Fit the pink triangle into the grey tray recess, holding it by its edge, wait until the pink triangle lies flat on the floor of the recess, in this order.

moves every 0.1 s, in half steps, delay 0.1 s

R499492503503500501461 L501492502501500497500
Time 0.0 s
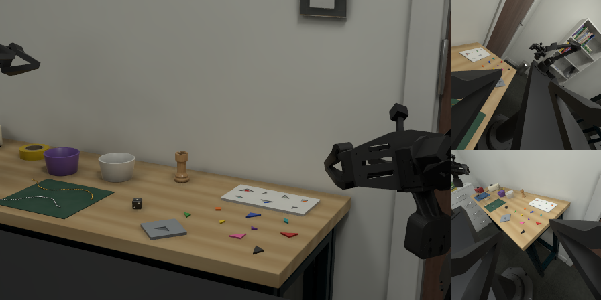C517 R544570468459535584590502543066 L422552527590522462473459413067

R494496513504490499500
R484500527504476494500
R469506545502454489500
R458512557499434485500
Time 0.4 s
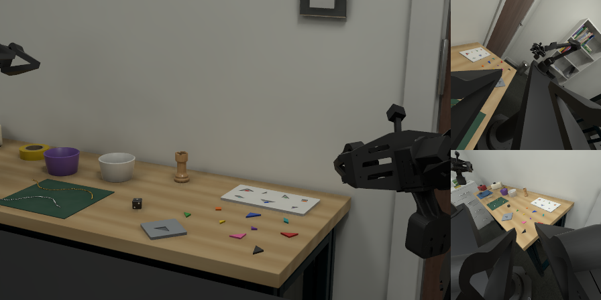C517 R542571470451535580585499552027 L422552527590522462473459413067

R451520560493420481500
R449526560490414476500
R451530555485412469500
R453532554482414462500
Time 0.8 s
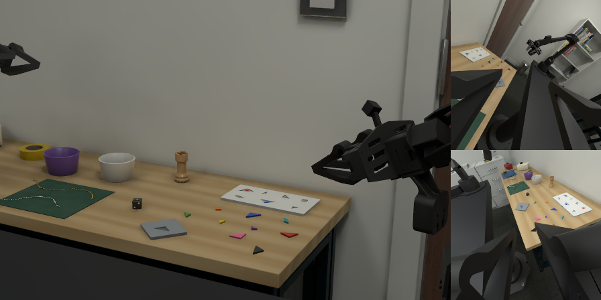C517 R534574479427546551555495583027 L422552527590522462473459413067

R455532552480418456500
R456530551480422448500
R458528549480428441500
R460524548481432434500
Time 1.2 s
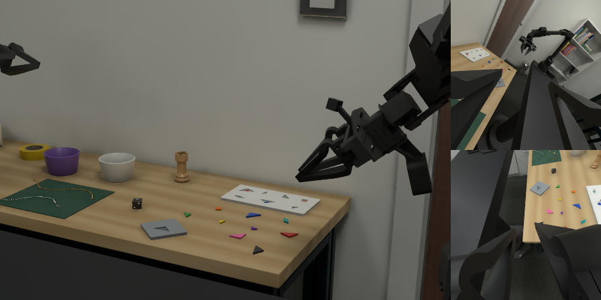C517 R527580487428568513515498599027 L422552527590522462473459413067

R461524545486438429500
R461522545490444423500
R463524545497452418500
R463522545505458416500
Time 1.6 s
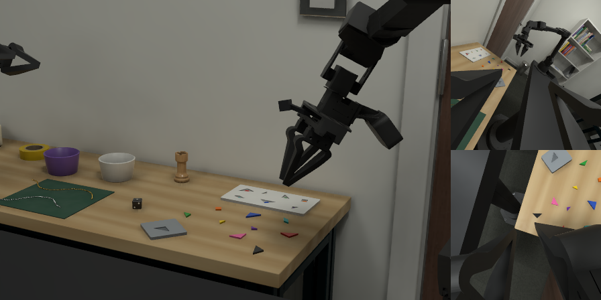C517 R522585493460591488486507599027 L422552527590522462473459413067

R462524543512464413500
R460526544520470412500
R458530544529476414500
R456534545539480417500
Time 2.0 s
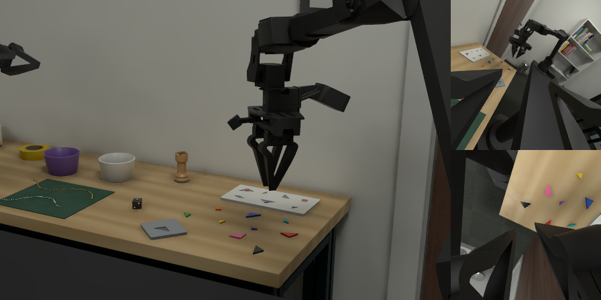C517 R517591499508599491474510596027 L422552527590522462473459413067

R457540540544484425500
R459546533543488436500
R465546527535492456500
R474542524525494474500
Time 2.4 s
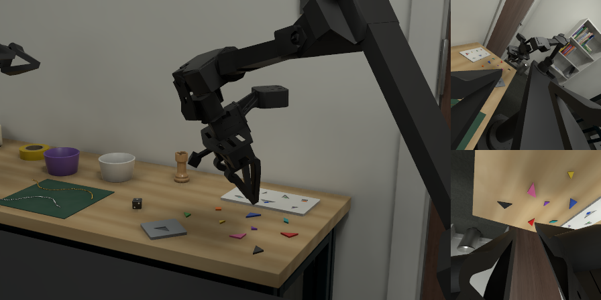C517 R511599503544589512470502595027 L422552527590522462473459413067

R484526520
R491510516
hold
R493490511
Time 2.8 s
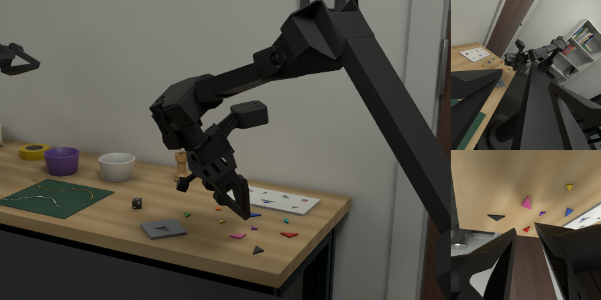C517 R510604505548586516469500595027 L422552527590522462473459413067

R493488511504498501496
R494496513503500503500
R493512515500500506500
R493524517499502509500
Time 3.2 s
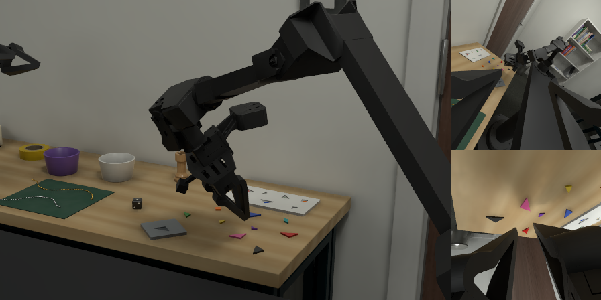C517 R510605505548586516469500595023 L422552527590522462473459413067

R494530519499502509500
R495526517499502509500
R496518514
R496510512
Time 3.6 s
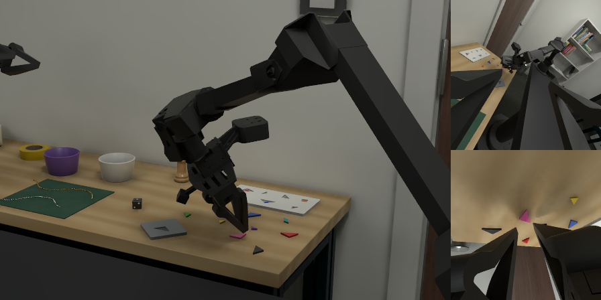C517 R509611506545588513470501595023 L422552527590522462473459413067

R496502512
hold
R495492510503500503500
hold
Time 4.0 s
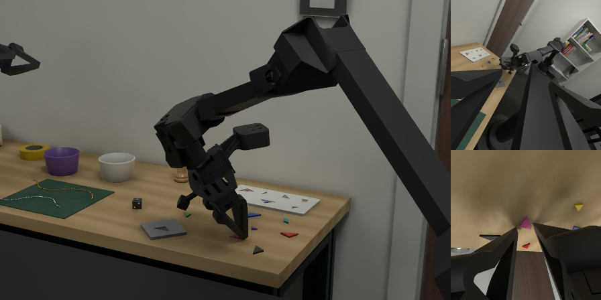C517 R509613506545588513470502595023 L422552527590522462473459413067

hold
R494486508
R493484505
hold
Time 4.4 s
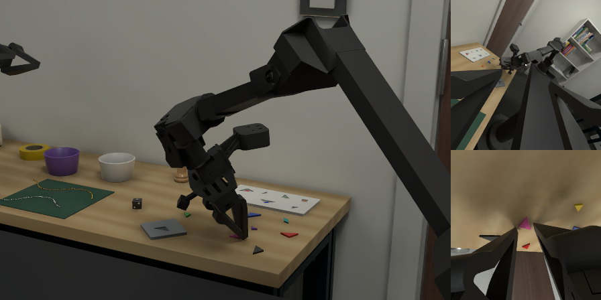C517 R509613506545589513470501595023 L422552527590522462473459413067

R492486503
hold
hold
hold
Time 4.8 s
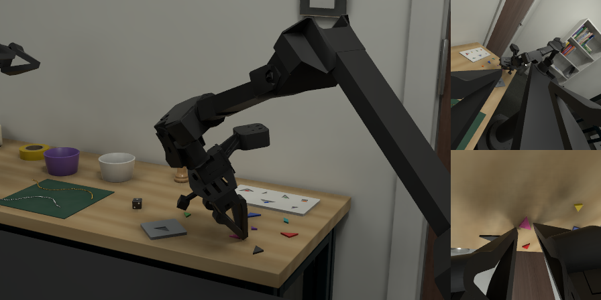C517 R509613506545589513470501595023 L422552527590522462473459413067

hold
hold
hold
hold
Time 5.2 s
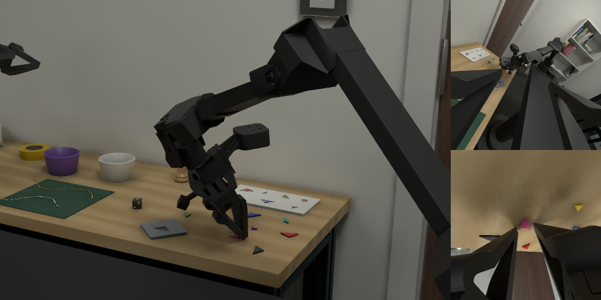C517 R509613506545589513470501595023 L422552527590522462473459413067

hold
R492484503
R492486503
hold
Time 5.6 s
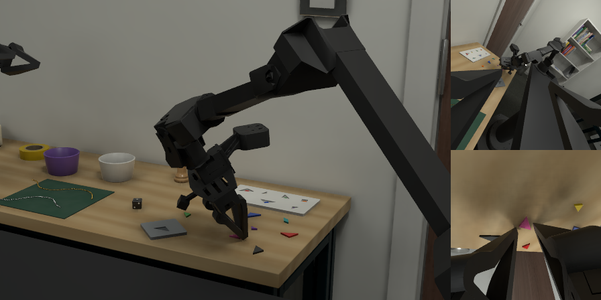C517 R509613506545589513470501595023 L422552527590522462473459413067

R492488503
hold
hold
R492486503
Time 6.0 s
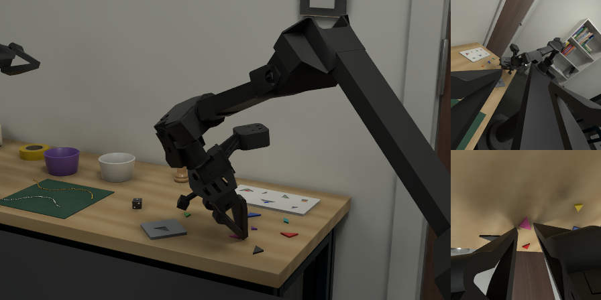C517 R509613506545589513470501595023 L422552527590522462473459413067

hold
hold
R492488503
hold
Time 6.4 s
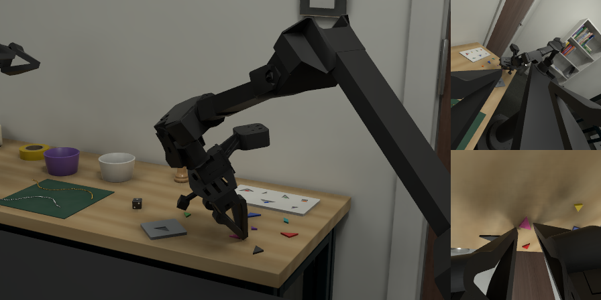C517 R509613506545589513470501595023 L422552527590522462473459413067

hold
hold
R492486503
hold
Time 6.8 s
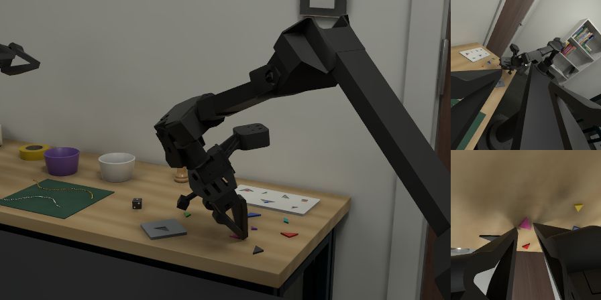C517 R509613506545589513470501595023 L422552527590522462473459413067

R491488503
hold
hold
R491486503
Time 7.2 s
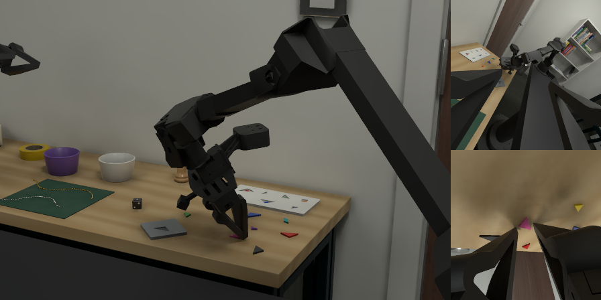C517 R509613506545589513470501595023 L422552527590522462473459413067

hold
R494490500501500502500
R495494498
hold
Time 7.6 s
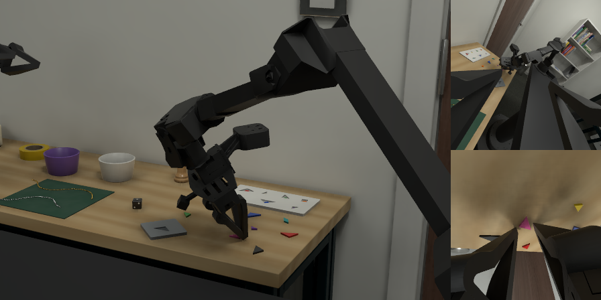C517 R509613506545589513470501595023 L422552527590522462473459413067

hold
R494490502
R495488504503498501500
R493484505
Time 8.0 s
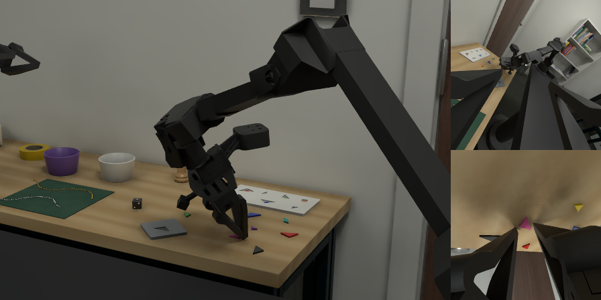C517 R509613506545589513470501595023 L422552527590522462473459413067

R491484505503500503500
hold
R492486503
hold
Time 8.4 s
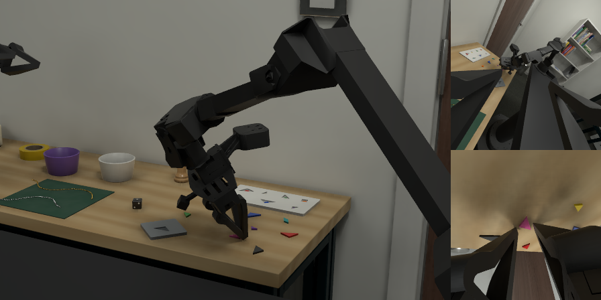C517 R509613506545589513470501595023 L422552527590522462473459413067

R492488503
hold
hold
R492486503
